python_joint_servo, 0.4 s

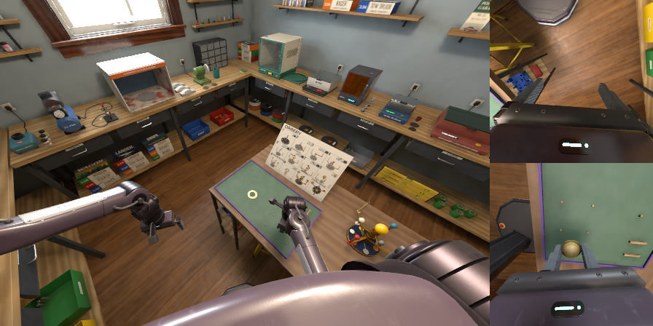R joints -16 -3 7 101 13 -84 119, 359 -272 88, 0 0 -100, 65 -76 0, 37. L joints 76 42 -113 87 -57 -9 135, 458 235 139, 0 0 -100, 0 100 0, 110. Torso joints 925. Base. Camera 131 -19 854, 64 -17 -75, -26 -97 0
right.servo_j([-0.278, -0.061, 0.125, 1.759, 0.223, -1.471, 2.078])
right.gripper.move(0.037)
left.servo_j([1.325, 0.736, -1.976, 1.522, -0.989, -0.157, 2.348])
left.gripper.move(0.110)
torso.move(0.925)
base.move(0.000, 0.000, 0.000)

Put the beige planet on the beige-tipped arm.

right.servo_j([-0.217, -0.069, 0.338, 1.841, 0.285, -1.614, 2.057])
right.gripper.move(0.028)
